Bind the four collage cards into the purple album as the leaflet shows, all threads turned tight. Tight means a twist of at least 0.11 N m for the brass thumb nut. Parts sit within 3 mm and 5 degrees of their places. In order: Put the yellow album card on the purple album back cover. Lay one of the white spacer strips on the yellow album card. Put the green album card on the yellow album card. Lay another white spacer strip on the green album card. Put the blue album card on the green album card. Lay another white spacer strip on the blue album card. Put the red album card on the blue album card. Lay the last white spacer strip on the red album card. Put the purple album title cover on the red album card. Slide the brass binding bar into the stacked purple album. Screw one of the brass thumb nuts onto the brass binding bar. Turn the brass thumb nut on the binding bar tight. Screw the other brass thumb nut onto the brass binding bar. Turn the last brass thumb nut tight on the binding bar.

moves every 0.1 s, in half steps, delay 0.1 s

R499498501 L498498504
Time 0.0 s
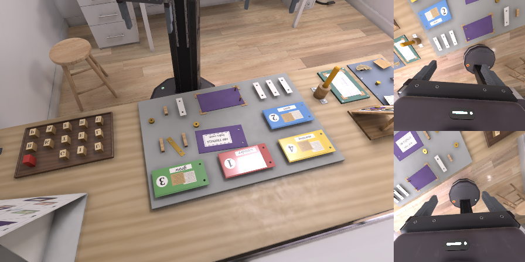C558 R467595394500600500402500519110e422498459 L550586400500600500402500519110e578507471

B503499502
B511498509
R497500503 B522496518
B533495526
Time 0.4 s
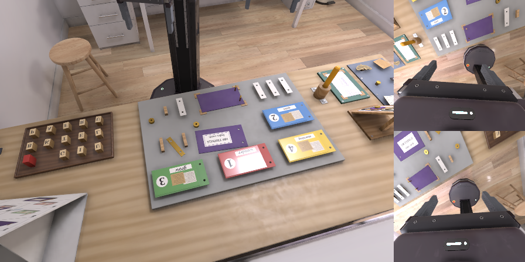C558 R468594391500600500402500517110e422498457 L551585399500600500402500517110e577507470

L496502493 B541494531
B545493535
B546492536
B545493535
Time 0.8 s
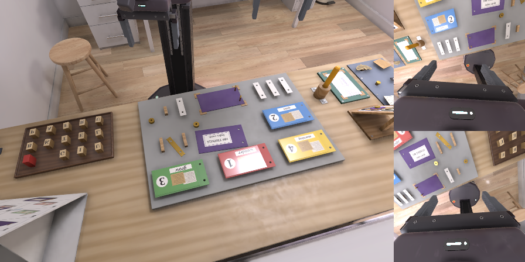C558 R473595370500600501400500506110e421498429 L555586386500600501400500506110e574507461

B540494532
B533495527
B525496520
B515498512
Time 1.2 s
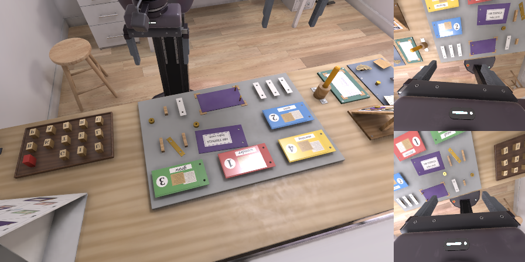C558 R480595356500600500400500498110e422498411 L560586379500600500400500498110e572507456

hold
hold
hold
hold
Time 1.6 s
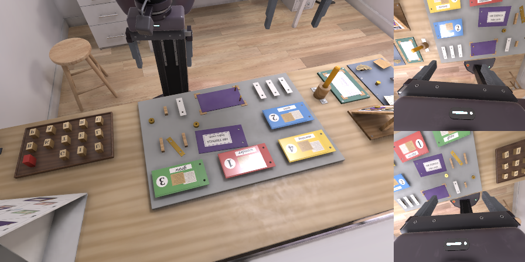C558 R480594356500600500400500497110e422498409 L560586380500600500400500497110e572507455

hold
hold
hold
hold
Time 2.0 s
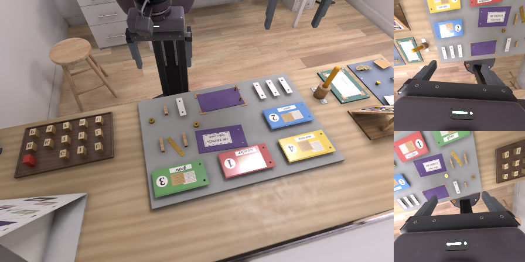C558 R480595355500600500400500497110e423498409 L560586379500600500400500497110e572507455

hold
hold
hold
L501498499499500501500
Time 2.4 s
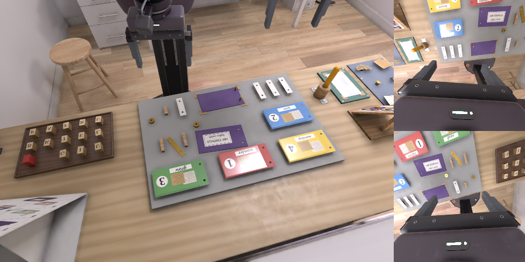C558 R480595355500600500400500497110e423498409 L560586380500600500400500497110e572507455

L504496496497500503500
L509496495494498505500
L515494492491498508500
L523494490488498511500
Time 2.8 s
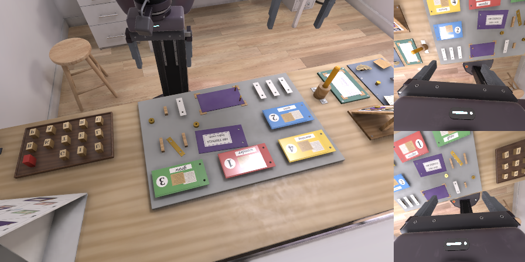C558 R480595355500600500400500497110e423498409 L562585378496600497400496496110e573508456

L529494484485498513500
L532496482482500516500
L536500480481500517500e536548519
L541506479481500517500e540558515
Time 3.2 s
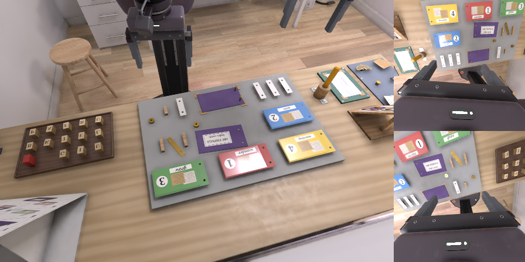C558 R480595355500600500400500497110e423498409 L570585373483597484402483497110e581517462

L542512475479500519500e539562510
L542518472478502520500e538566509
L538526471478504520500e537574502
L533536465476504519500e536582492
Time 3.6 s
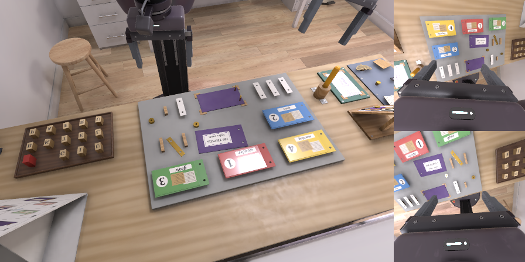C558 R480595355500600500400500497110e422498409 L580589367468589469406467503110e589532464

L526546457478506517500e532580482
L517552450478510515500e528580469
L506560444478514512500e525582459
L492564437480518510500e520580444
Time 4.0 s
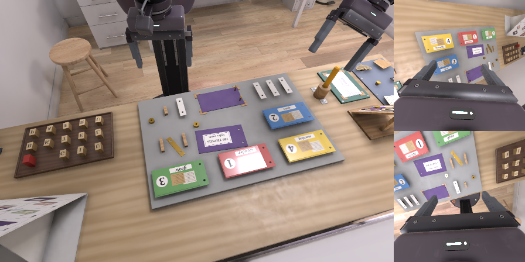C558 R480595355500600500400500497110e422498409 L584601356455578458411457516110e595550459

L479564430481520506500e512572430
L467562422482522501500
L456558419482524495500e498552415
L449552417484528488500e492540405
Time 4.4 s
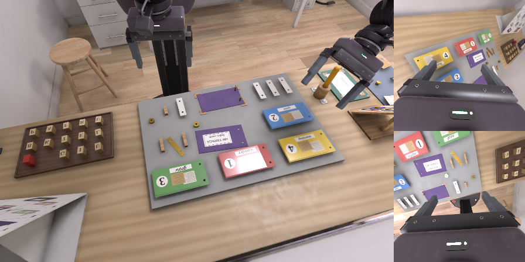C558 R480595355500600500400500497110e422498409 L579614341446572456416458535110e597561447

L445542415484530482500e482520403
L441528408481534476500e475504393
L446518414482534471500e469492398
L461510427485534465500e462478408
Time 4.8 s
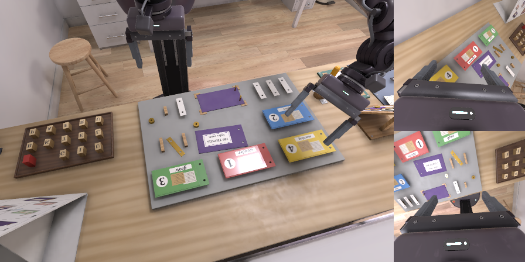C558 R480595355500600500400500497110e422498409 L567623319447575461424478562110e592566422

L477502442488534463500e457466417
L495496462491532460500e462458434
L514494482496532460500e463454444
L532492503502530460500e465454456
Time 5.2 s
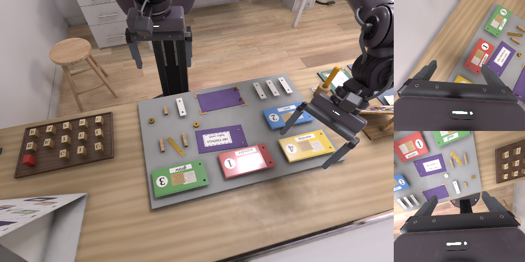C558 R480595355500600500400500497110e422498410 L565623309461586468440503580110e584557407

L546494521506528462500e473456470
L556494535510526467500e478464479
L562490544513522472500e480464483
L563488551515518475500
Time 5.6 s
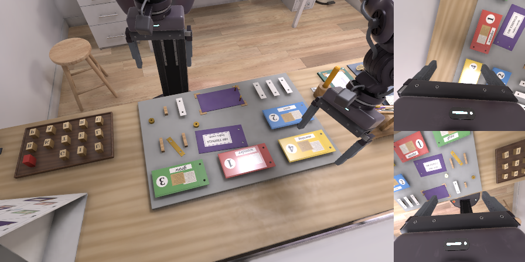C558 R480595355500600500400500497110e422498409 L578622316479596480460510591110e580548404

L560484551515516478500
L554480551515514481500e485474492
L550478546514510482500e485474492
L543478542512508486500e486480491
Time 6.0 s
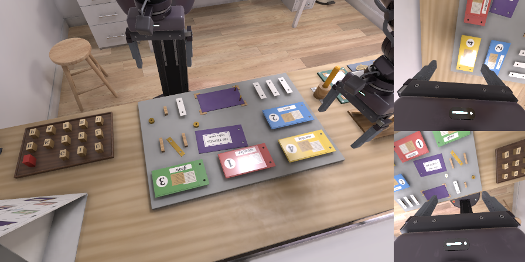C558 R480595355500600500400500497110e422498409 L589619325490599491470506595110e579543404

L536480537510508488500e488484492
L530480533508506490500
L521484527507504493500
L515488519506502495500
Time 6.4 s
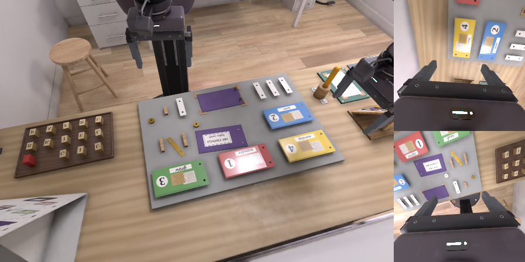C558 R480595355500600500400500497110e422498409 L598614332498600499475501597110e577538404

L505492512
hold
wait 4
L496496504
L494496505
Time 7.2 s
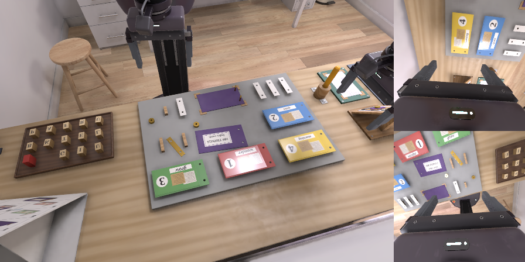C558 R480595355500600500400500497110e422498409 L599614333500600500476500597110e577538404

hold
hold
R490502504500502500500 L497504506500502500482
R478504506500506500500 L497516506
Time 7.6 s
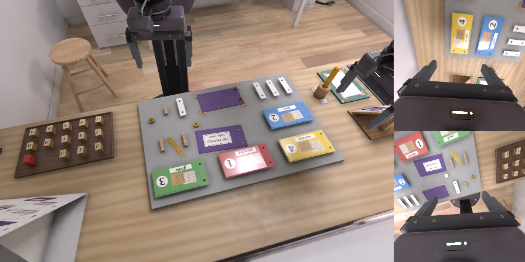C558 R480595355500600500400500497110e422498409 L599613333500600500476500597110e578538405

R453512513500514500500 L498544504
R425520519500522500500 L497570503
R403526524500528500500e424498494 L497592503499500499500
R391528529500532500500e398512480 L497602503
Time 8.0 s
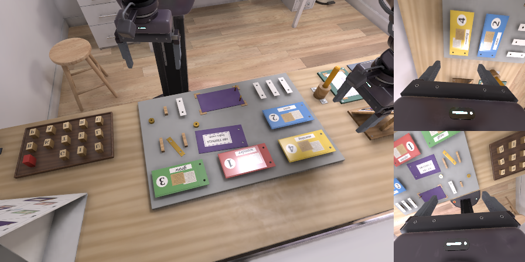C558 R471598357500600500400500507110e415496410 L599623334500600501477499597092e579542405

R387530530500534500500e381530470 L497596503
R385532529500534500500e374546471 L497582503
R385532529500532500500e379554483 L499552501e498536489
R387532530500532500500e380564493 L500524503e498526491
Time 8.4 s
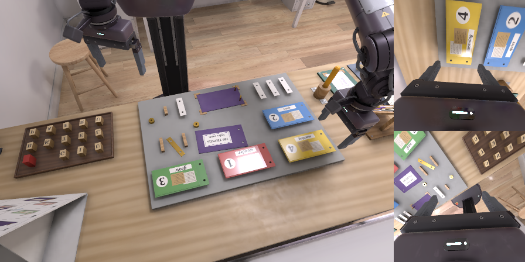C558 R447604363501600500405500532110e389502406 L599644334500600500477500597092e580551403

R387532530500534503500e382578501 L498506504
R384532530500534503500e394574520
R383532528501534501500
R387530527500534500500e415566553
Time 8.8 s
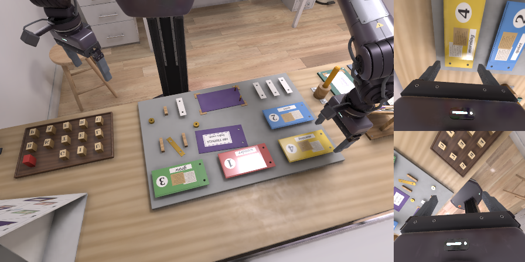C558 R422612369500600500416500555110e362517409 L599648334500600500477500597092e581554403

R400528526500530500500e425574552
R414524521501526501500e444566545
R443514514500518503500
R471506507500508503500
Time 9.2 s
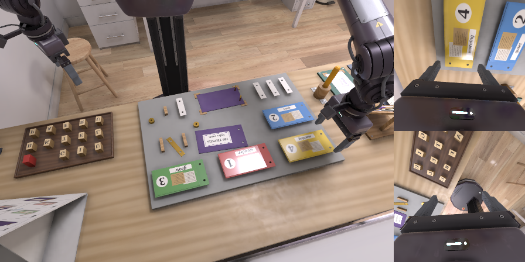C558 R401618374501600500431500572110e345533421 L599648334500600500477500597092e581554403

R489500502
hold
hold
hold
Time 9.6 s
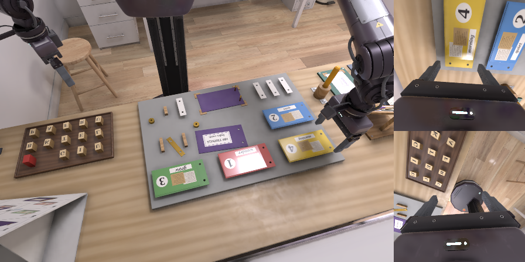C558 R397619375500600500433500575110e343536423 L599648334500600500477500597092e581554403

hold
hold
L500498503
R498498504 L501498501
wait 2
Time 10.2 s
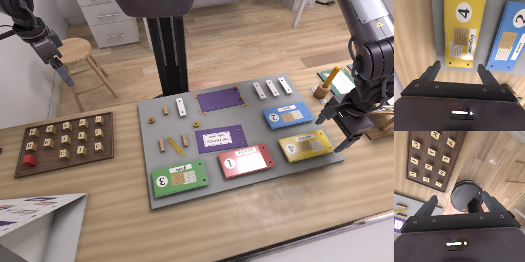C558 R397619375500600500433500575110e343536423 L599648334500600500477500597092e580554403

R497500503
hold
L498500504
L498506504
L497518503
L497532503500498500500
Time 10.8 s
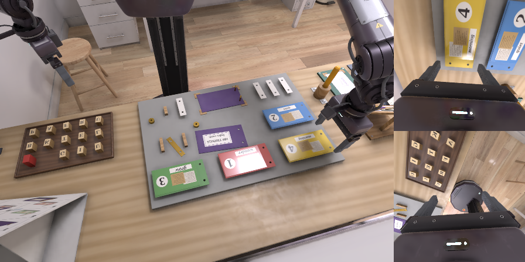C558 R396619375500600500433500575110e343536424 L599648334500600500477500597092e581555403

L497534503e496528490
L499522501
L500510503500500500485
L499502501
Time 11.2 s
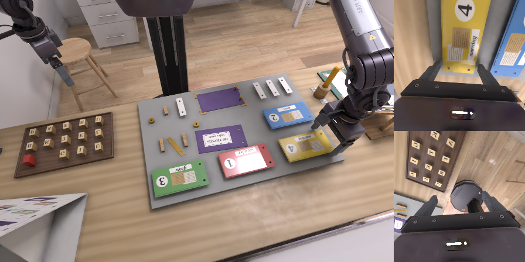C558 R397619375500600500433500575110e343536423 L599655334500600500476500597092e580559402

hold
hold
hold
hold
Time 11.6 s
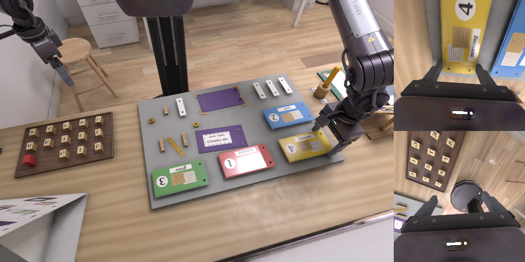C558 R397619375500600500433500575110e343536423 L599656334500600500476500597082e580559401

L498498504
hold
hold
hold
L499484501
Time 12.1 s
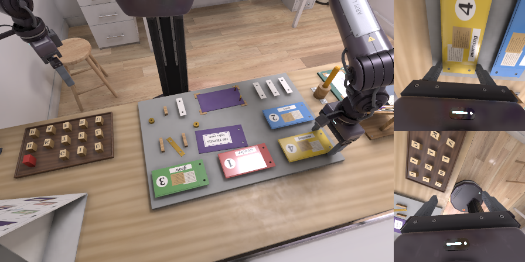C558 R397619375500600500433500575110e343536423 L599656334500600500476500597082e580559402

L496470504
L484460515
L464458532
L435466554
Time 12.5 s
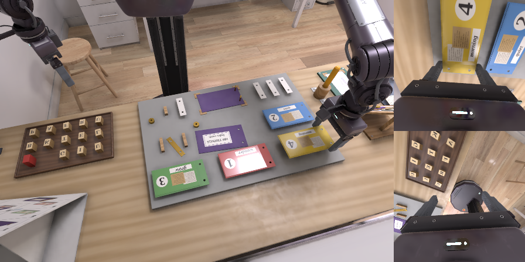C558 R397619375500600501433499575110e343536423 L596649336500600500476500597082e582557404

L409476575
L398482584
L394484586
L391486585
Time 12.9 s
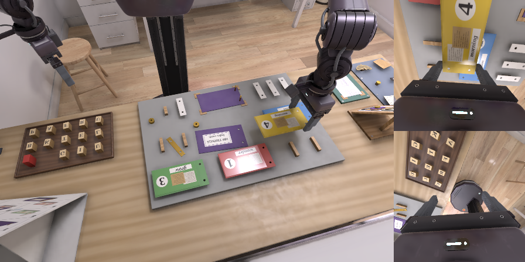C558 R397619376500600500433500575110e343536423 L574644354501600499476501597082e592556423

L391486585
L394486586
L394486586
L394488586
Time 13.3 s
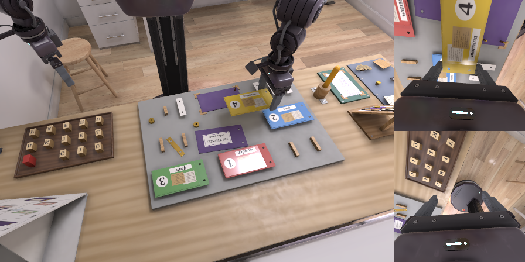C558 R396619375500600501433499575110e343535423 L554641370501600499476501597082e594557429

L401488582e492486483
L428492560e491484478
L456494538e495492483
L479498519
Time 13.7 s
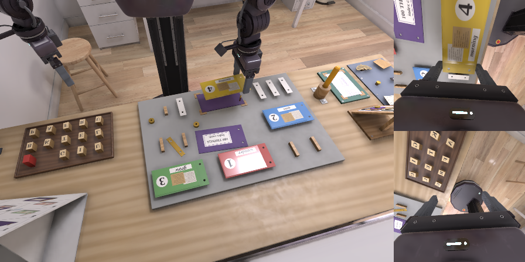C558 R396619375500600500433500575110e343536423 L536639384501600499476501597082e593555427

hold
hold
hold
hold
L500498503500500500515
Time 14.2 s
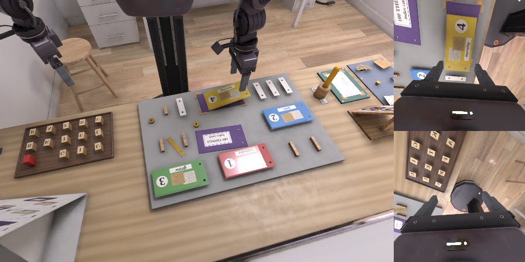C558 R396619375500600500433500575110e343535423 L535639385500600500476500597077e593555426

hold
hold
hold
hold
hold
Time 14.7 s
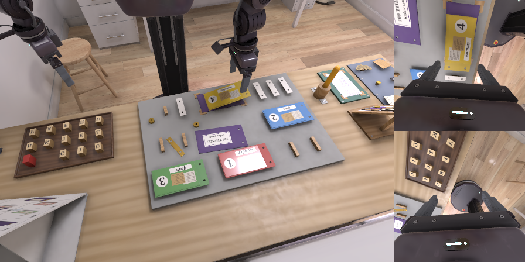C558 R396619375500600500433500575110e343535423 L535639385500600500476500597092e593555426

hold
L508502503503500489500
L518504502507502475500e469458436
L523514501508502471500e460444426
L523526501507502475500e459460434
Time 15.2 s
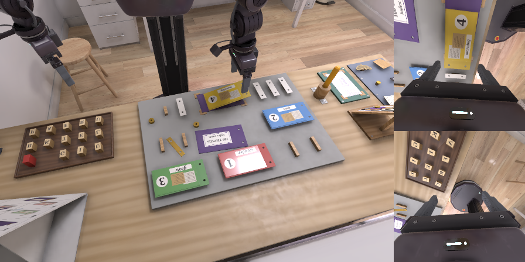C558 R397619376500600500433500575110e343536423 L537640386509600503477499597092e590551420

L514538503504500483500e471486450
L506542503e482504468
L501534504
L500520503500500500485
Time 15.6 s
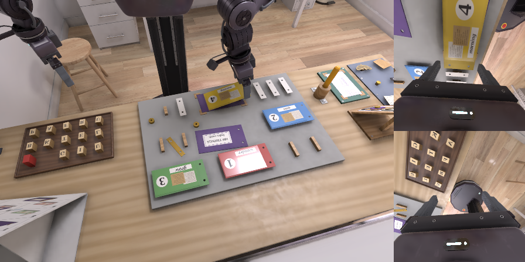C558 R396619375500600500433500575110e343536423 L540648386522597506477499597092e583548408

L501510501
hold
hold
L499498501
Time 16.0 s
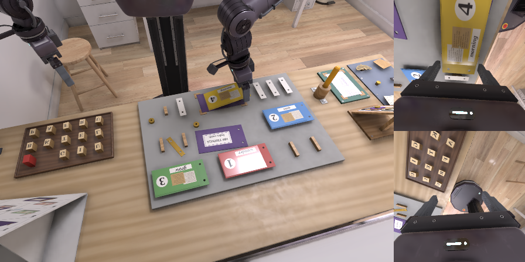C558 R396619375500600500433500575110e343536423 L540650386522597506477499597091e583548408

hold
hold
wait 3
L503500503
hold
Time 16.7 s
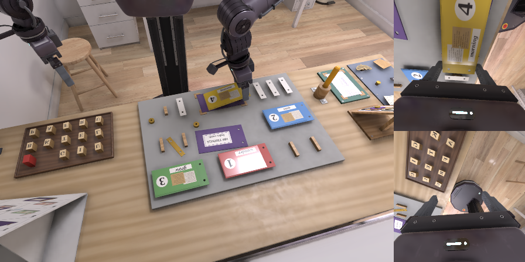C558 R396619375500600500433500575110e343536423 L540650386522597506477499597082e583548408

hold
L501486501
L499472501500500503500
L490462501497500511500
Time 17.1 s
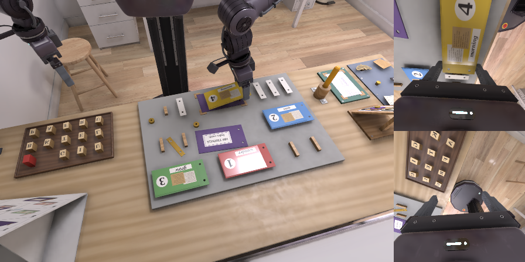C558 R396619375500600500433500575110e343536423 L540647385521598506477499597082e584548409

L484458501493500520500
L479462500492498527500
L476470500492498529500
L485482498493500520500
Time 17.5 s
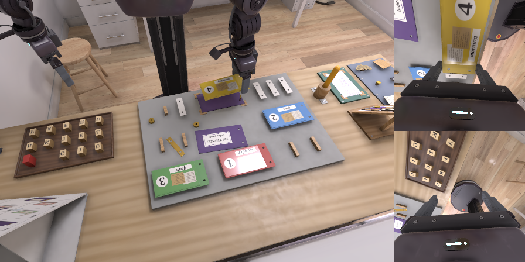C558 R396619376500600500433500575110e343536423 L535639385503600500476500597082e592550424

L494494500498500507500
hold
hold
L499508501
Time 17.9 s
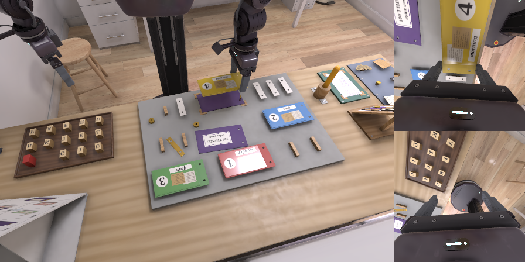C558 R396619375500600501433500575110e343536423 L535639385500600500476500597082e592551426

L501520501
L501538501
L500552503e494504481
L500548503
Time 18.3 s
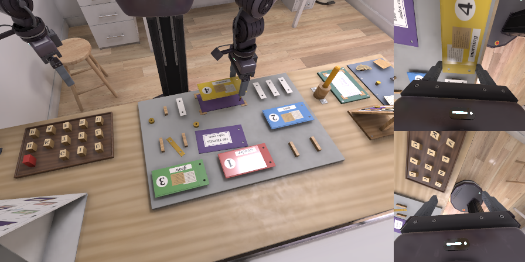C558 R396619375500600500433500575110e343536423 L535647385500600500476500597082e592552423

L500532500
L500522503e500516494
L500516503e500518497
L500512503
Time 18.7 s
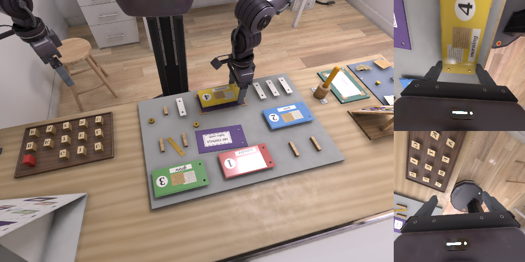C558 R396619375500600500433500575110e343536423 L535653385500600500476500597082e591555422

L501508501
hold
hold
hold
L499506501
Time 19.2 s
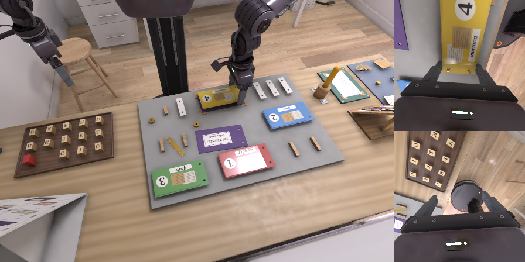C558 R396619375500600500433500575110e343536424 L535654385500600500476500597082e591556422

L499512501
L500514503
L501512501500500500511
hold
